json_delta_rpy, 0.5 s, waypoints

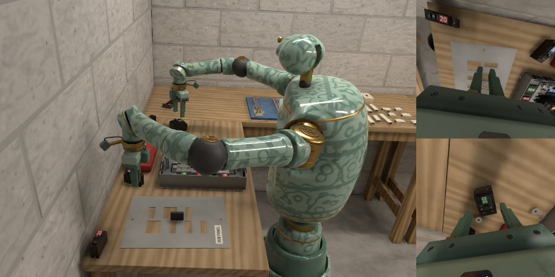R 623 -366 958, 1 0 -100, -70 71 0, 62. L 562 307 1013, 0 1 -100, 15 -99 -1, 15. Base. Camera 166 1155 1661, 17 -87 -47, -98 -22 4

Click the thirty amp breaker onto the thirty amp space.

{"right": {"position": {"x": 1.7, "y": 2.0, "z": -20.8}, "rotation": {"roll": 0.0, "pitch": 0.0, "yaw": 0.5}, "grip": 0.63}, "left": {"position": {"x": -0.3, "y": 0.0, "z": 0.1}}, "base": {"forward": 0.1, "left": 0.0, "turn_left": 0.0}}
